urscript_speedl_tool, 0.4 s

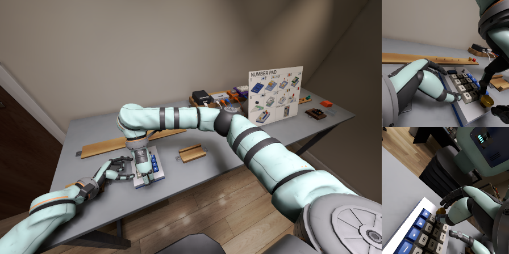R -109 439 195, 0 100 0, 32 0 -95, 23, tips 13 22 104, 20 57 106, 6 57 106. L -188 455 226, 80 50 34, 39 0 -92, 38, tips 16 -5 105, 16 -73 106, 6 -37 61. Base. Camera 490, 6 70 71, 100 -8 0

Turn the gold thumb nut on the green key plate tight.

speedl(in_tool([-0.001, -0.001, -0.002, 0.00, 0.00, 0.10]), a=5) # right
rq_move(219) # right
set_thumb([0.000, 0.013, 0.000]) # right
set_index([0.000, -0.015, 0.000]) # right
set_middle([0.000, -0.015, 0.000]) # right
speedl(in_tool([0.000, 0.000, 0.000, 0.00, 0.00, 0.00]), a=5) # left
rq_move(137) # left
set_thumb([0.000, 0.000, 0.000]) # left
set_index([0.000, 0.000, 0.000]) # left
set_middle([0.000, 0.000, 0.000]) # left
set_base([0.000, 0.000, 0.000])
